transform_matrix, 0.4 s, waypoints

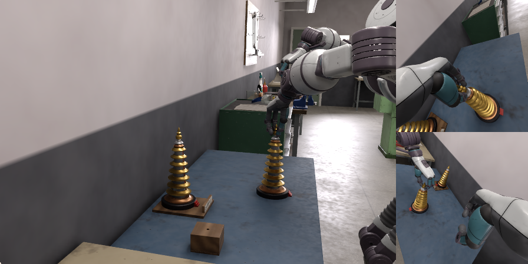R 507 -194 470, 2 2 -100, 83 55 3, 13, tips 24 35 133, 26 81 136, 9 54 93. L 544 149 281, 3 -1 -100, -63 78 -3, 13, tips 21 -43 152, 34 -78 154, 9 -73 154. Base. Camera 464 1707 603, 26 -94 -21, -96 -26 1
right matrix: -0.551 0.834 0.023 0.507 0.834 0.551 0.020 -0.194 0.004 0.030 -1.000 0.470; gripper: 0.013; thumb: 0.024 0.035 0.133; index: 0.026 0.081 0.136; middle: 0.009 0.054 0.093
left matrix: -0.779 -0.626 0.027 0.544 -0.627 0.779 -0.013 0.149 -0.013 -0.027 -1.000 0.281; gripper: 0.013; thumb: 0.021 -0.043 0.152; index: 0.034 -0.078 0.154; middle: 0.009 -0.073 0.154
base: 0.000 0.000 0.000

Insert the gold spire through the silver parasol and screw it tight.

right matrix: -0.552 0.834 0.024 0.506 0.834 0.552 0.018 -0.194 0.002 0.029 -1.000 0.470
left matrix: -0.975 -0.223 0.001 0.542 -0.222 0.974 -0.031 0.148 0.006 -0.030 -1.000 0.280; gripper: 0.000; thumb: 0.023 -0.059 0.147; index: 0.032 -0.069 0.152; middle: 0.009 -0.065 0.150
